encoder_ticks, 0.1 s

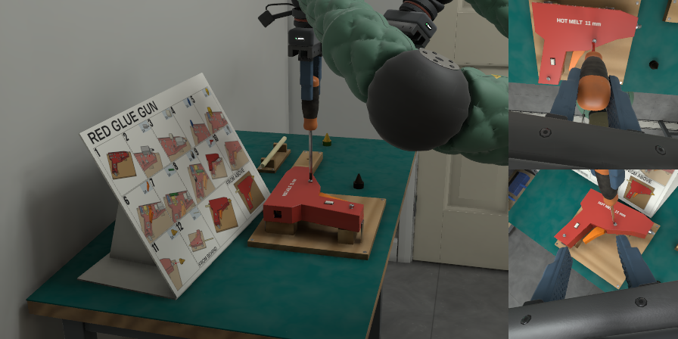R joints 130 44 -97 135 -94 58 -114, 562 0 290, 55 45 -70, 60 -80 -5, 50. L joints 112 33 -86 106 -69 100 -122, 681 47 257, 1 1 -100, -28 -96 -2, 28. Torso joints 447. Base. Camera 574 1326 594, 16 -92 -36, -99 -16 -3
3525,2548,948,3587,979,2713,746,50,3318,2428,1067,3253,1259,3188,665,28,447,0,0,2048

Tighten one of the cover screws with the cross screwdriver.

3525,2548,948,3586,980,2713,745,50,3346,2427,1031,3251,1278,3165,977,16,446,0,0,2048
